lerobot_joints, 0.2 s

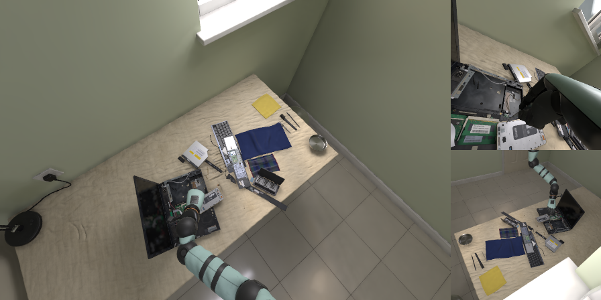R joints -27 2 73 52 -40 18, 426 19 875, 7 -5 -100, 78 -62 9, 0, tips 16 39 124, 21 54 125, 5 49 124, -12 43 55, -28 40 51. Torso joints 596. Base. Camera 246 -34 1777, 31 -22 -93, -59 -81 0
{"j1.pos": -26.7, "j2.pos": 1.6, "j3.pos": 72.9, "j4.pos": 52.4, "j5.pos": -40.0, "j6.pos": 18.4, "grip.pos": 0, "thumb_x.pos": 15.9, "thumb_y.pos": 38.6, "thumb_z.pos": 123.8, "index_x.pos": 21.0, "index_y.pos": 53.8, "index_z.pos": 125.2, "middle_x.pos": 5.0, "middle_y.pos": 49.5, "middle_z.pos": 123.7, "ring_x.pos": -11.8, "ring_y.pos": 42.9, "ring_z.pos": 55.3, "little_x.pos": -27.7, "little_y.pos": 39.9, "little_z.pos": 50.8, "t1.pos": 595.8, "forward.pos": 0.0, "left.pos": 0.0, "turn_left.pos": 0.0}

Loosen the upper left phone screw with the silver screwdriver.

{"j1.pos": -18.7, "j2.pos": -4.6, "j3.pos": 80.1, "j4.pos": 33.7, "j5.pos": -36.6, "j6.pos": 12.6, "grip.pos": 0, "thumb_x.pos": 16.6, "thumb_y.pos": 54.7, "thumb_z.pos": 117.8, "index_x.pos": 19.9, "index_y.pos": 41.8, "index_z.pos": 120.1, "middle_x.pos": 5.0, "middle_y.pos": 45.7, "middle_z.pos": 121.2, "ring_x.pos": -11.6, "ring_y.pos": 42.1, "ring_z.pos": 55.8, "little_x.pos": -27.5, "little_y.pos": 39.9, "little_z.pos": 50.7, "t1.pos": 595.6, "forward.pos": -0.1, "left.pos": -0.2, "turn_left.pos": 0.0}
